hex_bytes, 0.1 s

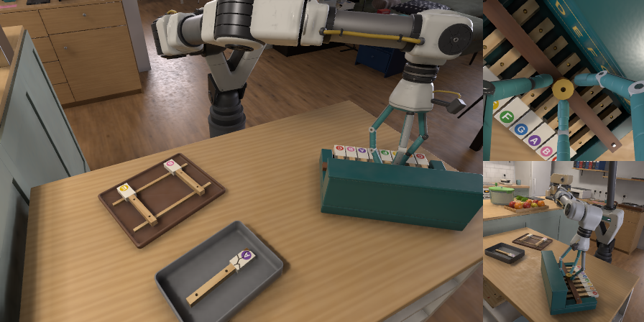R 346 463 522, -4 98 -19, -98 -7 -18, 32, tips 0 -23 200, 19 11 199, -19 11 200. Base. Camera 536, 0 65 76, 100 0 0

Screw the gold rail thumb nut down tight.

8008008008107F050FD1D800800800800800800800800800800800800
